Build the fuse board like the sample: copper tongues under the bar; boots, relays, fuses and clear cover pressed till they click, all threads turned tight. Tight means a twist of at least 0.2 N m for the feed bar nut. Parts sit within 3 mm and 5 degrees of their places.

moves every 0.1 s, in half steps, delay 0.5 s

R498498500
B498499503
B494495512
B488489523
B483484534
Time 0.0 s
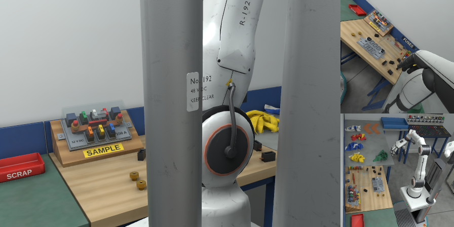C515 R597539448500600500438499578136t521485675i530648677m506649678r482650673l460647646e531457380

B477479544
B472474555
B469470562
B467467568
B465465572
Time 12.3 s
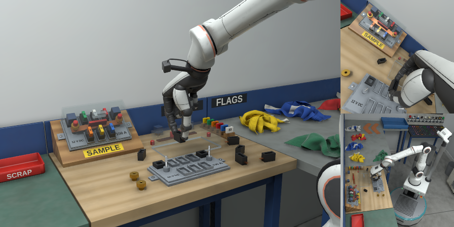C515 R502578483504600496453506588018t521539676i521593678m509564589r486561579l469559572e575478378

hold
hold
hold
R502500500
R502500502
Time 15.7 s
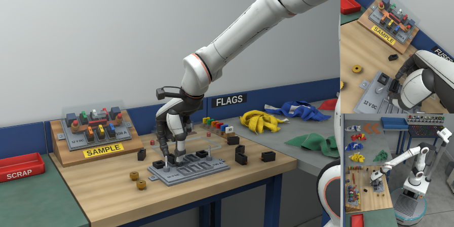C515 R498594480502600494451506587030t522531676i521602678m509563598r486558586l469556578e571479383

R527446504500502502500r500501502
R556450508501504506500
R587464513501506510500
R606482516502508512500
R608496518501508510500
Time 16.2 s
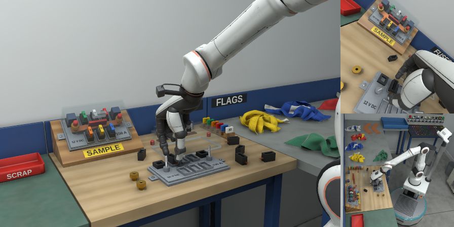C515 R498591480502600494451506587030t521531676i521603678m509561605r486556592l470556584e572479382

R608506518501506510500
R610510518500506510500
R604516517499508508500
R595524514501508506500
R574536511501504504500
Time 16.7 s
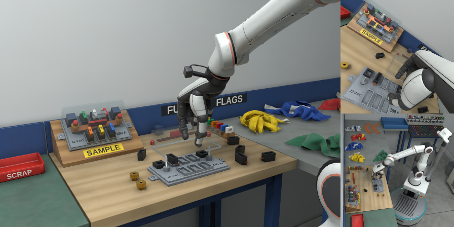C515 R516581482494600496455501589029t521531676i522602678m509561605r486557594l470556584e579478371

R554544508498502502500
R525538504500502500500
R506528499
R500514498
hold
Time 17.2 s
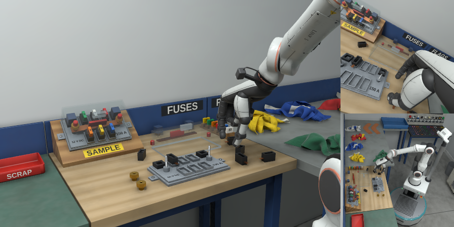C515 R543584487483599498461495592029t521531676i522602678m509561605r486557594l470556584e578479367

hold
hold
R500500498
R500502498t500502500i500497500
R500512500t500505500i500495500
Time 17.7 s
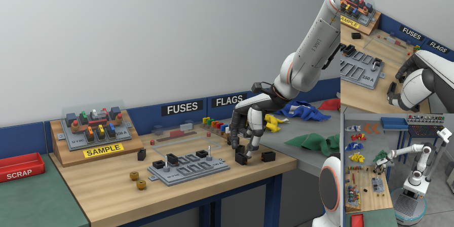C515 R551592488482598498462495592029t521531676i522602678m509561605r486557594l470556584e577478372

R498522502i500495500
R498520500t500504500i500494500
R500514498t500503500i500494500
R500508498t500503500i500494500
Rt500504500i500494500
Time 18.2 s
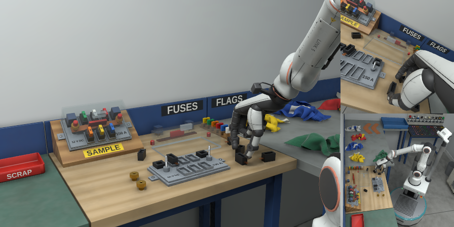C515 R551593488482598498462495592028t522532676i522601678m509561605r486557594l470556584e577478372

Rt500502500i500497499
Rt500506499i501493498m500500497r500501498l501500498
Rt500511497i501488496m500499495r500500496l501500496
Rt500512497r500500496
Rt500513497i501487497m500500495r500500496l501501496
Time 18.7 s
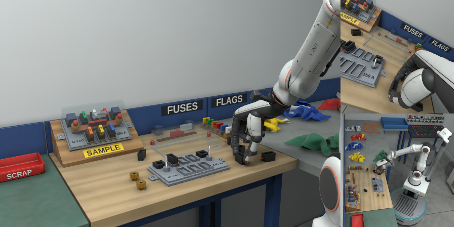C515 R551597488482598498462495592019t522537677i522594679m509561605r486557594l470556584e577478375

R500498500t501513497m500500495r500500496l501501496
R500488500r500500496
R496476499m500500496r500501496l500501497
R480456499500498500500t501509498i501492498m500500496r499501496l500501497
R460442500500496500500t501506499i501495499m500500496r499501496l500501497
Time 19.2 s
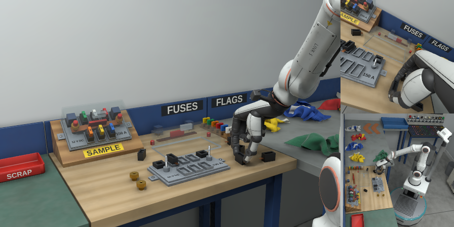C515 R551597488482598498462495592017t521537676i521592678m509561601r486557590l470556581e577478375

R436432502500494500500i501494499m500501497r499501498l500501498
R415434501498492500500t500508498i501493498r500502498l500501498
R405442502500490500500t500510498i501491498m500502498
R401454501500490502500t500511498i501490498r500502498
R405488500500492502500t501512497i502489497m500502498r499502498
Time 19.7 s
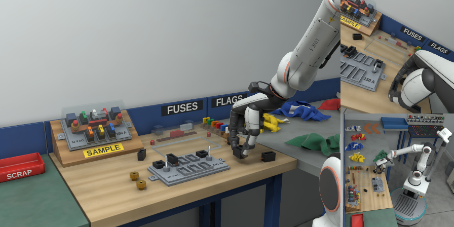C515 R546588488482598498461495592018t521537676i521592678m510561593r486557583l470558575e577478370

R417526500500494502500t502513497i502487496l500500499
R445554500500496502500
R478566499501498504500
R496556499t501513497i502488497
R502536498500500502500
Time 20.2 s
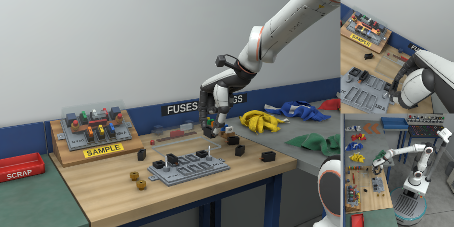C515 R524575489483598496454495589019t521538676i521592678m510563590r486560580l469559573e578479370

R502514498
Rt501511498i501490498
R502500500t500507499i500494499
Rt500506499i500495499m499499501r500500501l501500501
Rm499499502
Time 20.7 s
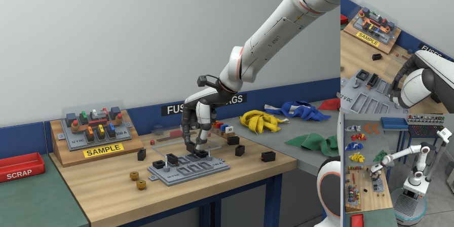C515 R514588489483598495452495587019t521537676i522592678m510564589r485561579l469559572e575479380

Rr500500502l501499502
R498502500496500503500m500500502
R498506502492500503500
R500510502494500501500
R500512500
R500512498
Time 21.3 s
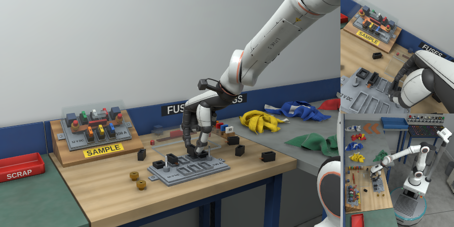C515 R514590489482598496452495587019t521537677i521593678m509564590r486560580l469559573e575479380

R500512498
Rt501508499i501493499
Rt501510498m500500499r500500499l501501499
Rt501512497i501492498r500501498l500501499
Rt501514497i501491498m500501498
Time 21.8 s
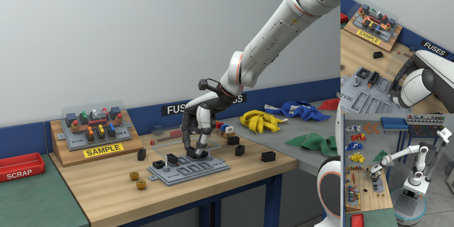C515 R514592490481598492452498588019t521537677i521592678m509563591r486560582l469558574e574479383

Rt501511498i501493498
Rt500503500i500498500m500500501r500499500
R500500500t500499500i500501500m500499501r500499501
R500498500t500499500i500502500
R500496500t500498500i500502500
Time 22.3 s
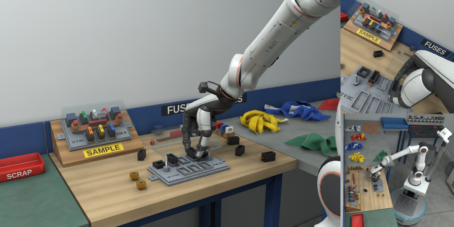C515 R514593489481598492452498588020t521536677i522591678m509563591r486560581l469559574e574479384

R500488500t500498500i500503500
R500476500t500495500i500507500m500500503r500499502l501499502
R502456502500496500500t500495500i500508500m500499507r500500505l501497504
R509440509500490500500t500498500m500500509r500499505l500499503
R524430525502476500500t500501500m500500509l501497505
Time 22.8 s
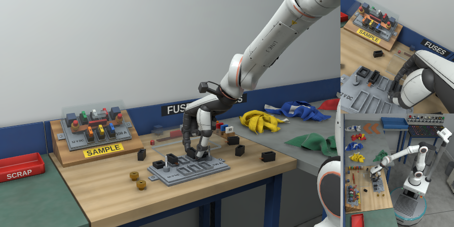C515 R514593489481598492452498588022t521534677i522592678m509563591r486560581l469559573e574479384

R539430543502462500500m500500507r500500503l502497505
R551446557502452502500m500499505r500500503
R558466562502446502500r500500503l501500503
R561478566503444504500r500500503
R561484568501442504500r500500503l500501502
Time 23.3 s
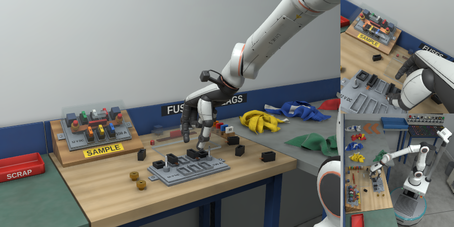C515 R515584490481598491449498586031t521529677i522601678m509562597r486559585l469557577e575479381

R561488566501442504500
R556492562501446504500r500499502l500501502
R553492557501450504500
R546504550499456504500r500499501
R541520546498460502500r500499501
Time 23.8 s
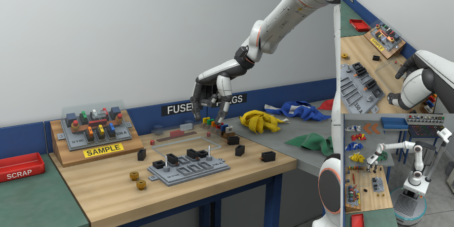C515 R528571505485598488417494555030t521531677i522602678m509561605r486559590l470555582e576482400

R537532543498462502500
R532550536498468502500
R524572525498476502500
R514580514498484500500
R505576505500492500500
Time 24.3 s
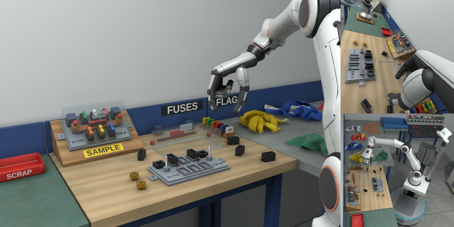C515 R545569522489598483401490505029t521531677i522602678m509561605r486558593l470556585e581503436

R500556500
R500534498
R500514498
R500506498
hold
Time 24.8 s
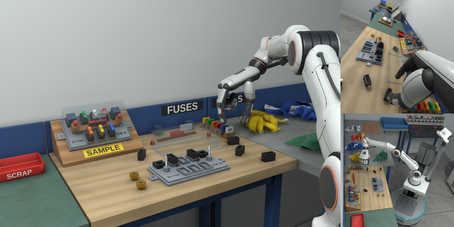C515 R552584529491598480402487482029t521531677i522602678m509561605r486557594l470556585e582520450

hold
hold
hold
hold
hold
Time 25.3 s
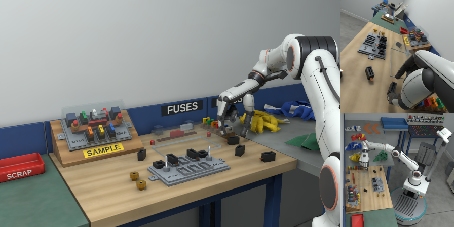C515 R552593530491598481403488481029t521531677i522602678m509561605r486557594l470556585e582522451

R497508496t500505500i499496500
R495520497t500506500i499495500
R498520498t500506500i500495500
R500514498498500500500t500505500i500494500
Rt500505500i500494500
Rt500505500i500494500
Rt500503499i500496499
Rt500508498i501492498m500500497r500500497l500500497
Rt501512496i502488496m500500495r500500496l501500496
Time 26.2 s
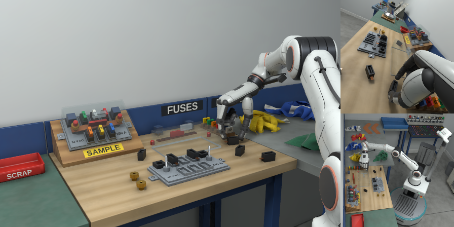C515 R551596530491598481403488481022t521536677i521598678m509561605r486557594l470556585e582522451

Rt501513497i502488497r500500496
Rt501514497i502487497m500500495r500500496l501501496
Rm500500496r500500496
R500490498m500500496r500500496l501501497
R500476498m500500496r499501496l500501497
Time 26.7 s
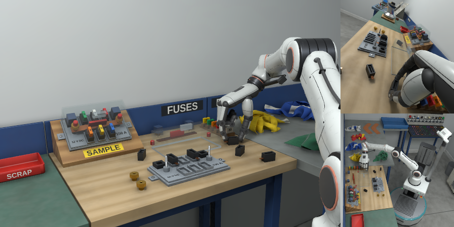C515 R551597529491598480403487481018t521539677i521594678m509562604r486557593l470556584e582523452

R497454496502502500500m500500496r499501496l500501497
R497436492502504498500m500500496r500501496l500501497
R491418479500510498500m500501496r500501497l500501497
R485414468502520498500
R477434455502528498500m500502498r499502498l500501498
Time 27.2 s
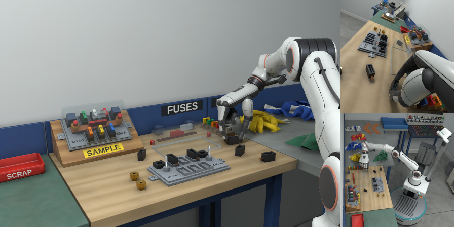C515 R551596529491598480403487481017t521540677i522594678m510562596r486557586l470557578e582523451

R474458445502532500500
R473474441502536500500
R471484440504538497500r500502499
R468496434504540497500
R467502432502542500500
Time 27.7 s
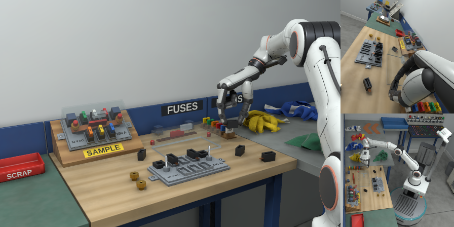C515 R550579526491598482401489490017t521540677i522594678m510563590r486558581l469559574e582511443

R465504428502546502500
R462506423502548502500
R461508417502550502500
R459510413502552502500
R459516413502552502500
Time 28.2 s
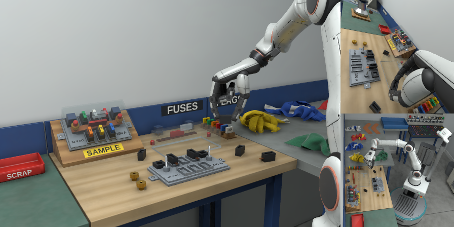C515 R541573510488598487403491525018t521540677i522594678m510564589r486561580l469559572e579488415

R461528417500550502500
R467538430499544504500
R477550453501530504500
R486554474500516502500
R495544491
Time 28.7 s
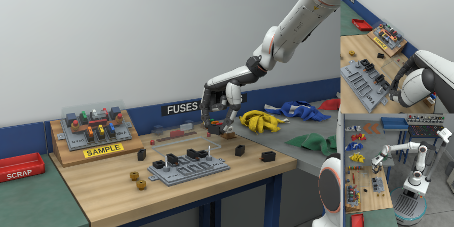C515 R530575490482598495425489566018t521540677i522594678m510564589r486561579l469559572e577478379

R500526498
R502512500
R500502500
hold
hold
